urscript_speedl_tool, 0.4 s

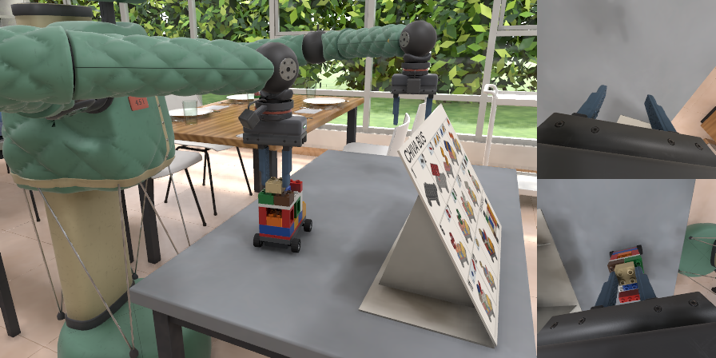R 8 265 771, 0 100 0, -95 0 32, 30. L 377 228 1123, 0 100 0, 94 0 -34, 67. Base. Camera 1154, -1 32 95, 100 2 0

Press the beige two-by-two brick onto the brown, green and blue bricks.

speedl(in_tool([-0.001, -0.003, 0.012, 0.00, 0.00, 0.00]), a=5) # right
rq_move(208) # right
speedl(in_tool([0.000, 0.000, 0.000, 0.00, 0.00, 0.00]), a=5) # left
rq_move(99) # left
set_base([0.000, 0.000, 0.000])
